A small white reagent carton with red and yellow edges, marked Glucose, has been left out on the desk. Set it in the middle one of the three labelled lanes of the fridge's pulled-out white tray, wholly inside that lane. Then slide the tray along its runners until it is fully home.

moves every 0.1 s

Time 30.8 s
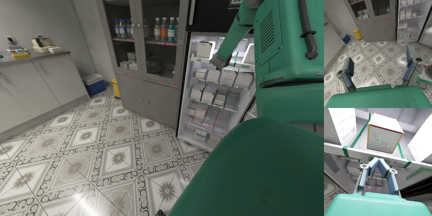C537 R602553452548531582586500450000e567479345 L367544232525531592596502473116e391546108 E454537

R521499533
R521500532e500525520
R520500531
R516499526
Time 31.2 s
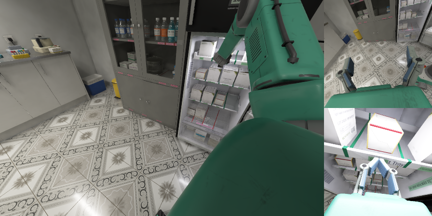C537 R611553466548532582586500450000e567489353 L367544232525531592596502473116e391546108 E454537

R512499519
R509499513501500500500
R507499510
R505498507
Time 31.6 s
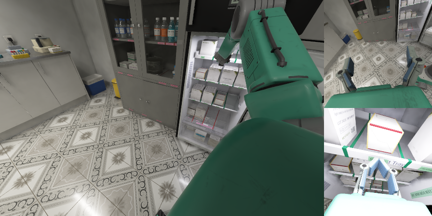C537 R615553473548531582586500450000e567496357 L367544232525531592596502473116e391546108 E454537

R504498504
R503498503
R503499502
R503499502
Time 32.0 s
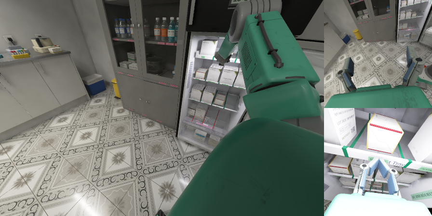C537 R616553474548531582586500450000e568497358 L367544232525531592596502473116e391546108 E454537

hold
R503498502
hold
hold
R500499497500501500507
